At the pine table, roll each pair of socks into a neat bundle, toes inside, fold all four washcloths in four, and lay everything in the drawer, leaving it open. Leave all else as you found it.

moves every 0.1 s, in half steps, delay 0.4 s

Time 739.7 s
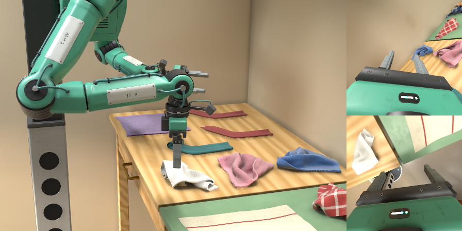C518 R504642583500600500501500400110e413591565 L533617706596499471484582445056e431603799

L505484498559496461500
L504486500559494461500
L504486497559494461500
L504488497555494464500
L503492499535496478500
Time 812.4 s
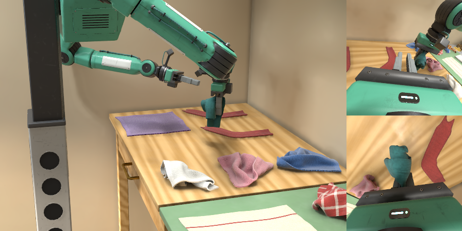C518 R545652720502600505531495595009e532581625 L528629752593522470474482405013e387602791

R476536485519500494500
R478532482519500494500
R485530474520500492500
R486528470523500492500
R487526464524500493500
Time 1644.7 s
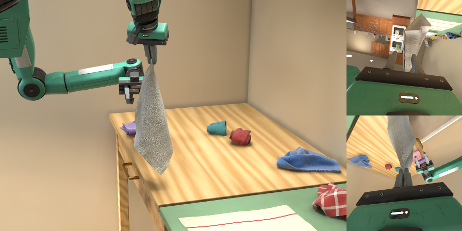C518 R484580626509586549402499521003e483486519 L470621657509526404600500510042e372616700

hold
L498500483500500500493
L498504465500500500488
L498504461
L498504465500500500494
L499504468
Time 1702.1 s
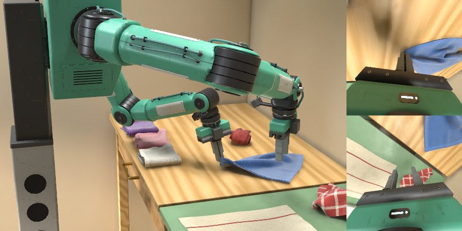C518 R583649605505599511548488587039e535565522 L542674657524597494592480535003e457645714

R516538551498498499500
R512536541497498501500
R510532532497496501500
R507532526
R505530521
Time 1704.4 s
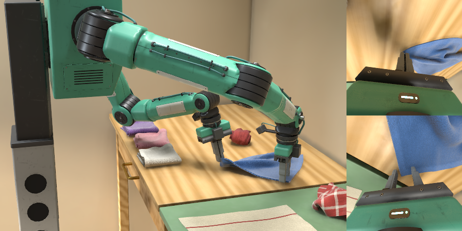C518 R592678631504600508544491589039e546581555 L542674656524597494592480535003e457645714

R497502501
R497504501
R497504501
R497504501
R497504501
R497504501
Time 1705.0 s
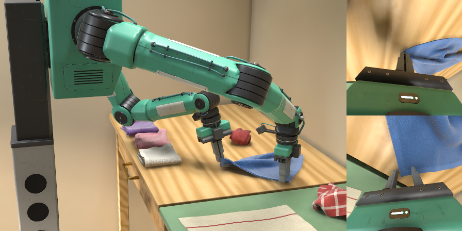C518 R592678631504600508544491589039e546582556 L542674656524597494592480535003e457645714

R497502501
R499502502
R499504502500500500496
R500504504
R500504504498500499495
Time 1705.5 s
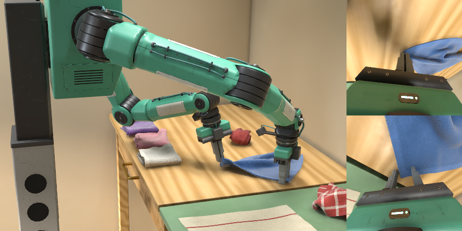C518 R592680631504600508544491589039e546583556 L542674656524597494592480535003e457645714

R501502507
R500502504500500500495
R501502507
R500502504500500500495
R499504506
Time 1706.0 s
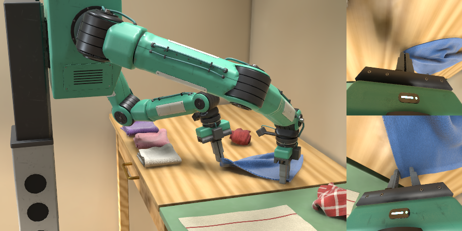C518 R593680632504600508544491589030e546583558 L542674656524597494592480535003e457645714

R499502506500500500495
R501502507
R501502507500500500495
hold
R499504506498500499496
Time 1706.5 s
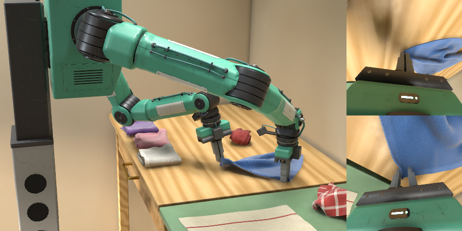C518 R593680634504600508544491589016e546583559 L542674656524597494592480535003e457645714

R501502507
R501502507500500500497
hold
R497504501
hold
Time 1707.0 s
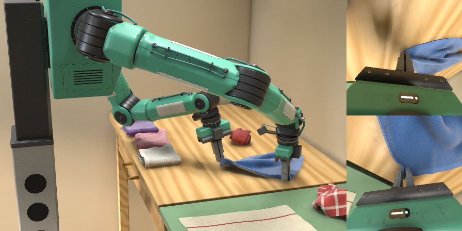C518 R594680635505600508544491589010e546584560 L542674656524597494592480535003e457645714

R497502501500500500497
hold
hold
hold
R484488496501506498500 L491484509501500498500
R472472492502514496505 L484470517504500497500e500496518
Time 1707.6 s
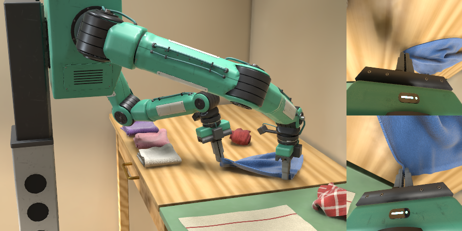C518 R594679635505600508544491589004e547583560 L542674657524597494592480535003e457645714

R467464489502516496505 L481466519504500497500e500496521
R467460489505514496500 L482466517504500497500e500496518
R466462491505514496500 L483468518504502497500
R466464491503516495500 L483468518504502497500
R468464492503516495500 L483470518504500497500
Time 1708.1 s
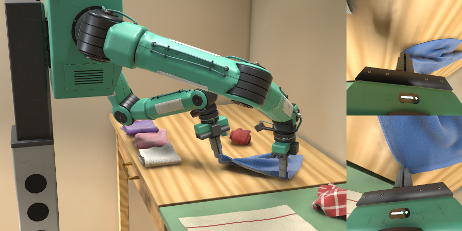C518 R591676634507599509550489586003e546582556 L540670659525597495591478535003e456645716

R467464494505514496500 L483470518504500497500
R467468494505514496500 L483470518504500497500
R465470493502516496500 L486472518503500495500
R465470493502516496500 L486474518505502496500
R467470494503514495500 L486476518504502497500
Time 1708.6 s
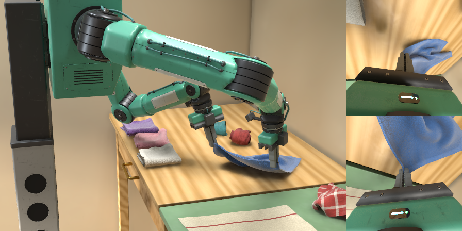C518 R582666631513599511560483578003e545576546 L536662663527596498591475533003e455645720

R466472496503514495500 L484476517504500497500
R464472495503516495500 L485478515504500497500e502494517
R464474495505516496500 L487480516504500497500e504494518
R464476495505514496500 L487480516504502497500
R463478496503514495500e495496488 L487482516504502497500
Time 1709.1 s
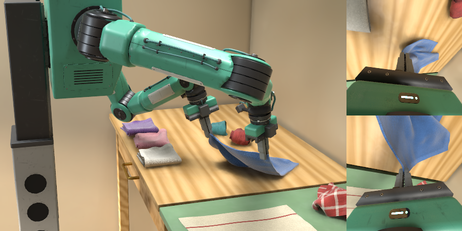C518 R574658629518598513570478568003e542573538 L533655668530595501591471531003e455644723

R462480495503516495500e496496491 L488484514504500497500
R462482495503516495500e496498491 L488486514503500495500
R462484498505514496500 L488486514503502495500
R462484498503514495500 L486488513504502497500
R462484498503514495500 L489490512504500497500
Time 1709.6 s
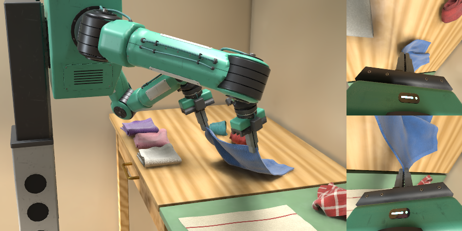C518 R563652627525596513578472556003e540571532 L529650672532595504590468529003e454643728

R462486498503516495500 L489490512504500497500
R462488498505516496500 L489492512504500497500
R461488497505514496500 L489492512505502496500
R460488499503514495500 L487494511
R461490502503514495500 L488494510504500497500
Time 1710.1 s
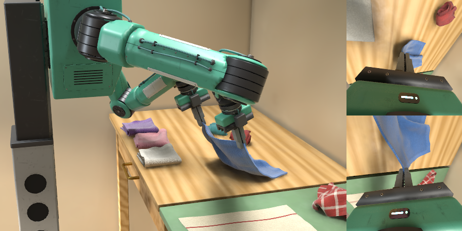C518 R554648627531594513584467543003e538572530 L527647675535593507589464527003e453643731

R461490502503514495500 L490494510504500497500
R462490500503516495500 L490494510505502496500
R463492501503514495500 L491496509
R477494501502508496500 L493498505
L496498503
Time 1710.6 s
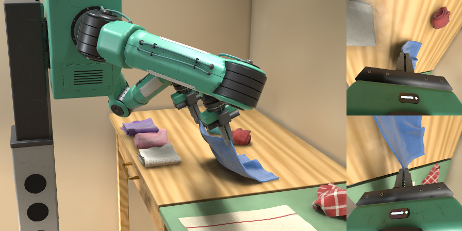C518 R544645626536593512587462532003e538575530 L524646678537592509589461526003e451642733

hold
L500498500501500498500
hold
hold
R487500495499502506500 L488500498497500505500
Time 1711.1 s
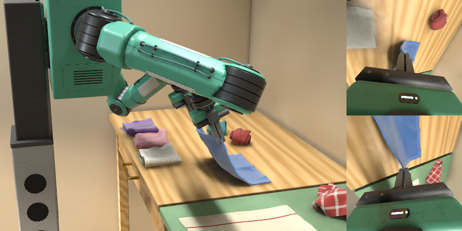C518 R539644626539591510588460524003e538578531 L523645679539592510588460524003e450642735

R477502492498502512500 L478504495496500512500e502500496
R473504490497500514500 L472504492497500514500e507494504
R475504491497500514500 L473504490497500514500e516488513
R475504491497500514500 L475504491495500513500e525478529
R475504491496500516500 L474506493497500514500e533468540
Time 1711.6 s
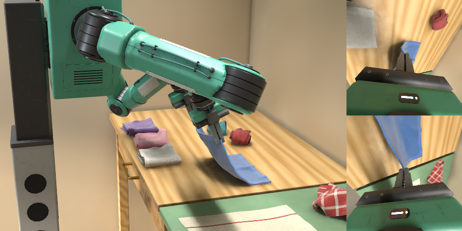C518 R537645625535593509590464524003e538578531 L521646678536593509590463525003e450642734

R475504491494500515500 L473504495496500516500e529470536
R475504491495500513500 L474504493494502515500e522478523
R473504490497500514500 L472504492494500515500e516484517
R473504490497500514500 L472504492497500514500e515484515
R475504491497500514500 L474504493497500514500e512486511
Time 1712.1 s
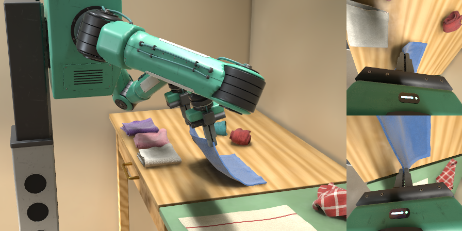C518 R531646622522597506594477525003e537577530 L515647676523597507594476526003e456636741

R475504491497500514500 L474504493497500514500e510490510
R475504491495500513500 L474504493496500516500e508492506
R475502491495500513500 L476504494495500513500e506494506
R485500494e503494499 L484502496498500508500e504496505
L492500498498500504500
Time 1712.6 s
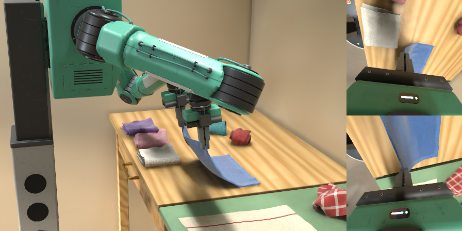C518 R524648620509600503596490526003e536578528 L508649674510599503596489527003e459633745

L498498499
hold
hold
hold
R497500501
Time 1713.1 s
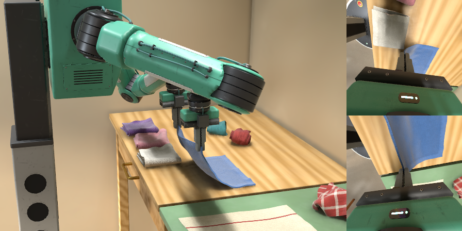C518 R521648618503600501596496526003e536577528 L505650673503600501596497527003e460632746

R496502500
hold
hold
R500498500
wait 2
R510500503496500512500 L512502504497500510500
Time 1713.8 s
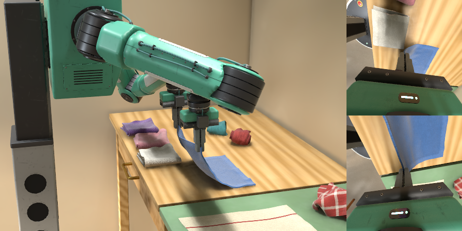C518 R521649618503600501596496526003e536577528 L505650673503600501596497527003e460632746

R522502505495500522500 L526504507496502520500e522490496
R532504508495500527500 L536506508493502526500e531484496
R534506509494500524500 L536508508494500524500e531484496
R534508509494500524500 L536512508494500524500e536478501
R535510507494500524500 L536512508494500524500e542468506
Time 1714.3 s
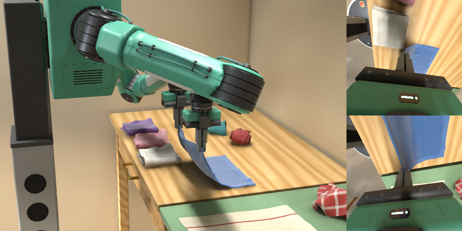C518 R523649618498600499597502526003e537577529 L507650673499600499596502527003e461632746

R540512510495500522500 L540514510492500523500e548456512
R542516511495500522500 L544518510493500521500e550450513
R546520511496500520500 L548522512494500520500e552448509
R549524510494500520500 L548526512494500520500e553448503
R546528511494500520500 L546528511494500520500e552450496
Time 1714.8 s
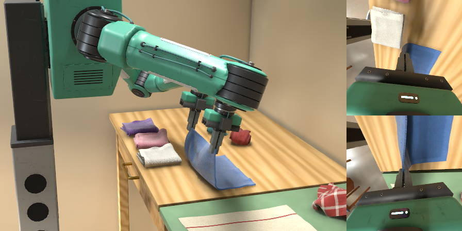C518 R534652621473596493593528525003e540577535 L519654676473596493593528525003e473624746

R542530511494500520500 L544528510495500518500e552452487
R540530510496500516500 L542530511496500516500e545462479
R540530510497500514500 L540530510496500516500e537482465
R536532508495500513500 L536532508497500514500e530496457
R532532508495500513500 L533532506496502512500
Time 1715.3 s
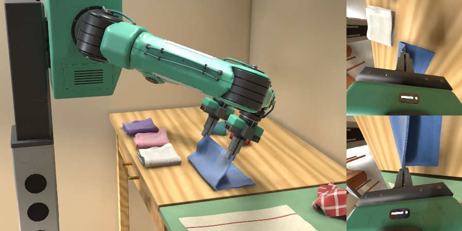C518 R548660624455588488585547523003e543582547 L532661679456589488586546523003e486610747

R526528507497500510500 L528530508497500510500
R520526504498500508500 L520528506498500508500
R516526504499500506500 L516524504499500506500
R513522505 L514522503
R512520504499500502500 L512522504499500502500
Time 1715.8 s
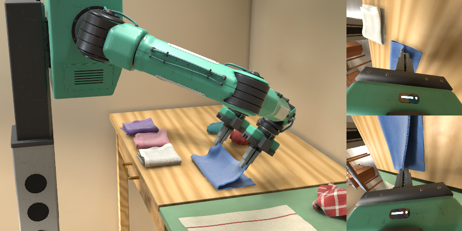C518 R558668626444581485579558522003e545588560 L542670681444582485579558521003e494608737

R507518504499500502500 L507520504499500502500
R502510501499500502500 L502510501
hold
hold
hold
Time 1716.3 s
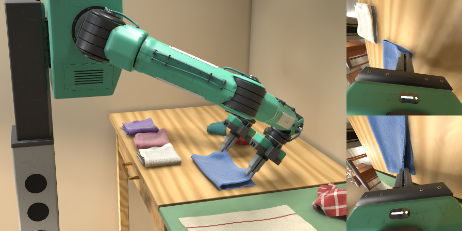C518 R562675627441579484576561521003e544593567 L546676682441579484576561521003e497608730

hold
hold
R497498501500500500510 L496498500499500502510
R496496500500500500513 L496496500499500502514
R494494499 L496494500
R496494500500500500509 L496494500500500500508
